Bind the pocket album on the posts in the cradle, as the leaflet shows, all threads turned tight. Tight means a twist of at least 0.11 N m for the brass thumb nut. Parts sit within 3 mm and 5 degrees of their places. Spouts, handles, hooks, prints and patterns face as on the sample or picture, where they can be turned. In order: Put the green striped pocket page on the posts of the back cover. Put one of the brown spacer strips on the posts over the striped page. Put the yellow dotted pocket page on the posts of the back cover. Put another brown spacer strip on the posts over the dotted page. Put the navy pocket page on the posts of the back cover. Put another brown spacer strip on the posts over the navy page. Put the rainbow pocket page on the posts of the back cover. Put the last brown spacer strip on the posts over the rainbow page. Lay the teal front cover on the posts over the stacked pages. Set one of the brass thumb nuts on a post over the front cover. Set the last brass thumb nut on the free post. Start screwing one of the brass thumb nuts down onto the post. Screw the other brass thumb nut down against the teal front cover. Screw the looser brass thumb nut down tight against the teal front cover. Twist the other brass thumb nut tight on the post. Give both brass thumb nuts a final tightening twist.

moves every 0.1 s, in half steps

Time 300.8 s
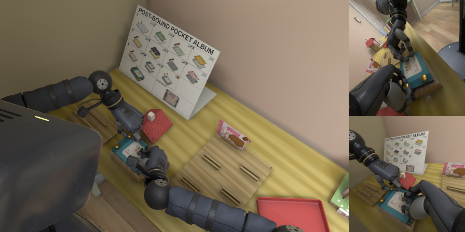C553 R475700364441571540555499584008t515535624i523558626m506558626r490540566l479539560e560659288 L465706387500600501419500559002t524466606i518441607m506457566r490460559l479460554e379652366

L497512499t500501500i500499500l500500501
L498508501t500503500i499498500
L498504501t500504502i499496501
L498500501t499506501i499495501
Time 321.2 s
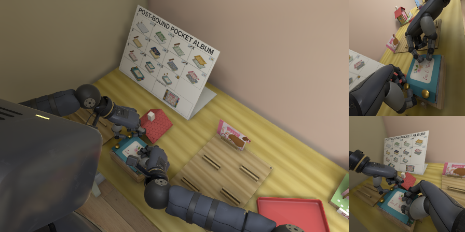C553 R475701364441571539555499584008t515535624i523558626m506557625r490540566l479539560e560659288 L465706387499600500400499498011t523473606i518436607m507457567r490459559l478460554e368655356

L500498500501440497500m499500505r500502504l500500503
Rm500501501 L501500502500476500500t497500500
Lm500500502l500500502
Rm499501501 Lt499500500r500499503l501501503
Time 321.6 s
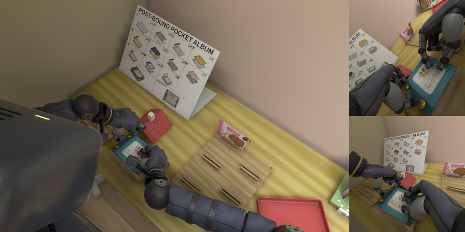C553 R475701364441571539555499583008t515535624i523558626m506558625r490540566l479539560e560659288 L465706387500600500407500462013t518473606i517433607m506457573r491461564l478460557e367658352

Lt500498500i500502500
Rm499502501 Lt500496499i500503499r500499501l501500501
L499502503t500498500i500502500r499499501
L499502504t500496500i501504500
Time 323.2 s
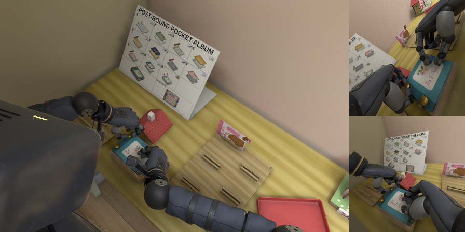C553 R475700364442571540555499583008t515535624i523558626m506558626r490540566l479539560e560659288 L465706388500600501403501475003t519467606i518441608m507457568r490460561l479459554e367657354

L502510499500534500500
Rm500503501 L502510499498522501500m500500497r500499497l500500498
hold
hold
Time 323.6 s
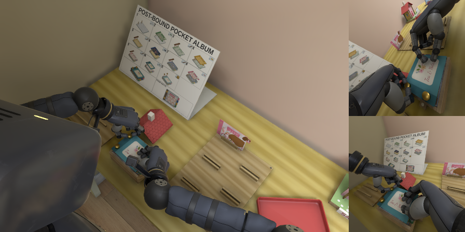C553 R475701364442571539555499584008t515535624i523558626m506558625r490540566l479539560e560659288 L465706388501600500401501487003t521467606i518441607m507457564r490459557l479459552e368655356

Lm500499498r500499499l500499499
L501510497501504502500
L501510497501514502500
L501510497499526503500t499481489m500499499r500499499l500500499
L502510495499534503500
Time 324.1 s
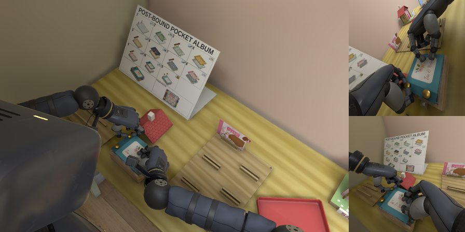C553 R475701364442571539555499583008t515535624i523558626m506558625r490540566l479539560e560659288 L465706388501600501400501497003t521467606i518441607m507455563r490458557l478458551e368654358

Rm500503502 L502510495499536503500
L502510495499524503500
hold
L500508494
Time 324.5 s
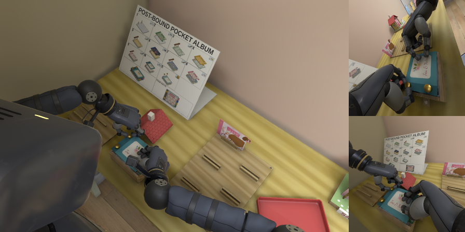C553 R475701364441571539555499583008t515535624i523558626m506558625r490540566l479539560e560659288 L465706388501600501401501513003t521467606i518441607m507455562r490458556l478458551e371654360

hold
L500510494498504501500
L500510494498516501500
Rm500503503 L502510493501528502500
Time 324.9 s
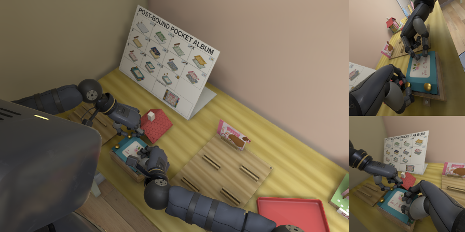C553 R475701364442571539555499583008t515535624i523558626m506558625r490540566l479539560e560659288 L465706388501600500402501520003t521467606i518441607m507455562r490458556l478459551e371654360

L502510493501536502500t497481488i504519488
Rm500504503 L500510494499536503500
L500510494499524503500
hold
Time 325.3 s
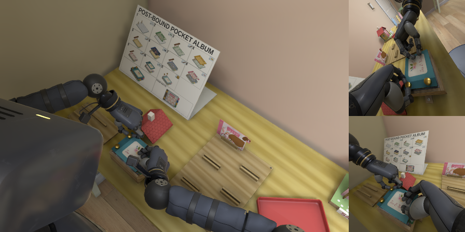C553 R475701364441571539555499583008t515535624i523558626m506557625r490540566l479539560e560659288 L466706388501600501407501537003t519466606i518441607m507455562r490458556l478459551e375654363

hold
L497506491t499484491i503515490
Rm500505502 L497504491t499494497i501506497
L497500491t500501500i500499500
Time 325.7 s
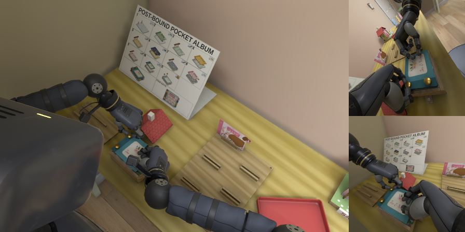C553 R475701364441571539555499584007t515535624i523558626m506557625r490540566l479539560e561659288 L466706388501600501408500538003t519466606i518441607m507455562r490458556l478459551e375654363

L496498489499496503500t501503500i500498500
Rm500506503 L497498492501462502500t501504500i499497500
L499498496500422500500t501505501i500497499e457510462
L499500498500404500500t499506501i499494500m500501505r500502503l500501501e466542436
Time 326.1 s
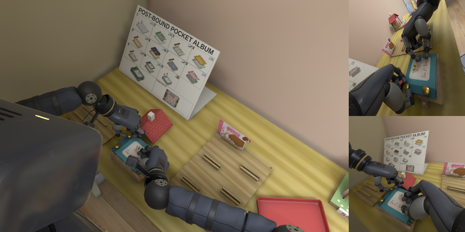C553 R475701364441571539555499584008t515535624i523558626m506558625r490540566l479539560e560659288 L465706387499600500400499501010t519471607i518437607m507455562r490458556l478459551e370654359

L498500501502404499500t498503500m500501506r500502506l501502505e485558429
Rm499505502 L499500503502432499500r500502506l501501504
L499498504502470499500m500500506r500500503l500500505
L499500504m500500506r500500502l500501504
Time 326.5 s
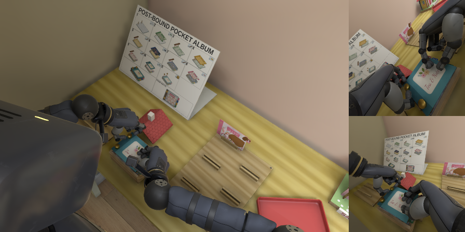C553 R475700364441571539555499584008t515535624i523558626m506559625r490540566l479539560e560659288 L465705387500600500407500462014t517474607i517433607m507456569r490460562l478460555e369662349

Lr500500502l500501504
Lt500497500i500502500m499500503r500500504l501501503
L501502502498502501500t500496499i500503499l501500501
Rm500505502 L499504503t500498500i500501500
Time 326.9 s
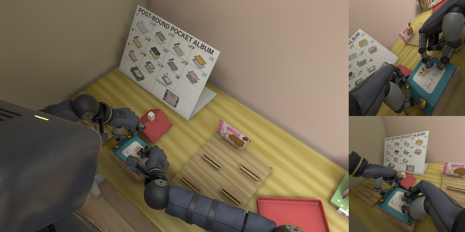C553 R475700364441571539555499584008t515535624i523558626m506559625r490540566l479539560e560659288 L465706387500600500407500463010t517471606i517435607m506456574r490460566l479461559e369662349

L499504503t500497500i500505500
L501504502
Rm500504503 Lt500497500
L500502500t500497500i500505500
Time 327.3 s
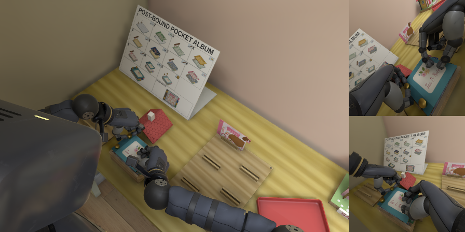C553 R475700364441571539555499584008t515535624i523558626m506559625r490540566l479539560e560659288 L465706387500600500407500463006t517469607i518438607m506456574r490460566l479461559e369662349

Lt500502500
Rm501504502 Li500505501
Lt501494497i501506497m500500499r500500499
Lt502484492i503513491m501500497r500500497l500500498
